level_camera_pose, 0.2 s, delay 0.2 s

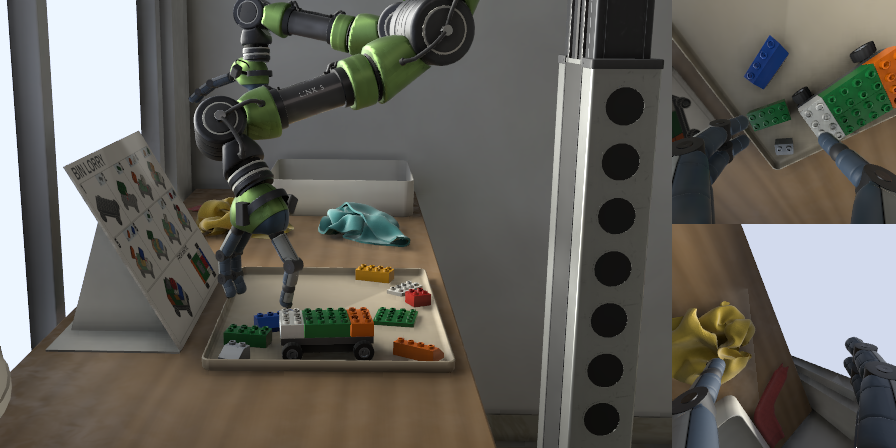R -253 199 1991, -58 81 6, -77 -57 27, 126, tips 0 -75 146, 12 74 147, -12 74 147. L -104 366 1213, 0 100 0, 81 0 -59, 75, tips 0 47 145, 12 -46 147, -12 -46 147. Base. Camera 453, 0 22 98, 100 -1 0
R437550748442581506423443527126t500500500i500500500m500500500 L474592553500600500581500441075t500500500i500500500m500500500 B500500500

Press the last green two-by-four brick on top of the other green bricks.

L471592555500600500521500402076t500501500i500499500
